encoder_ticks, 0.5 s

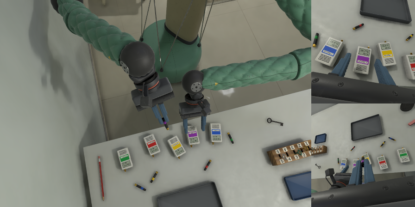R joints 69 -9 -66 84 56 -75 -155, 701 469 285, 20 60 -78, 86 -48 -15, 7. L joints 4 75 -23 127 24 -86 -85, 602 563 67, 43 50 -75, 76 -65 0, 59. Torso joints 649. Camera 845 560 923, -25 -21 -95, -65 76 0
2829,1940,1299,3007,2686,1196,290,7,2088,2897,1785,3495,2323,1064,1079,59,649

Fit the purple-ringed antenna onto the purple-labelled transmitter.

2829,1940,1299,3008,2686,1196,290,0,2085,2872,1763,3457,2289,1093,1075,59,649
